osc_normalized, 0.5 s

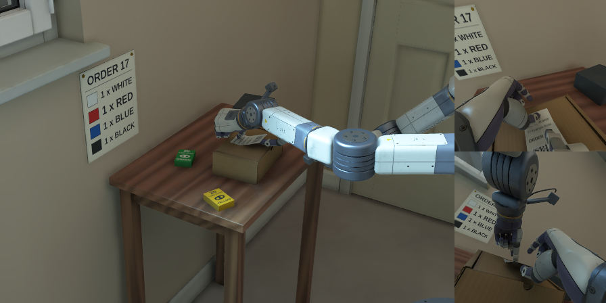R 671 -46 111, 88 -20 -43, 38 -27 89, 18, tips 15 21 124, 15 66 126, 6 43 71, -10 41 64, -21 39 59. L 759 -59 93, 6 -53 -85, -96 19 -19, 18, tips 16 -23 125, 15 -69 125, 7 -44 75, -10 -40 67, -22 -39 60. Base. Camera 415 1551 927, 19 -86 -48, -97 -23 2

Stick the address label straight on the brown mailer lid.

[-0.036, 0.010, 0.002, 0.000, 0.000, 0.000, 0.75, 0.000, 0.029, 0.002, 0.000, 0.000, 0.000, 0.001, 0.000, 0.016, 0.000, -0.006, 0.005, 0.000, 0.000, 0.000, 0.000, 0.000, 0.000, 0.000, 0.000, 0.000, 0.60, -0.003, -0.010, -0.001, 0.000, 0.000, 0.000, 0.000, 0.000, 0.000, 0.000, 0.000, 0.000, 0.000, 0.000, 0.000, 0.000, 0.000, 0.000]
